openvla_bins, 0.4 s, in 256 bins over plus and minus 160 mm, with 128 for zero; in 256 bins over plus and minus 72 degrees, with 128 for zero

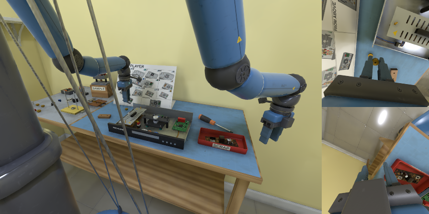R 435 127 592, -1 90 43, -95 13 -29, 46. L -212 -47 915, -1 90 43, -25 42 -88, 19. Base. Camera 436, 1 -90 -43

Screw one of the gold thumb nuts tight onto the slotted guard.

128 128 128 128 128 128 126 178 132 95 128 71 101 37 128 128 128
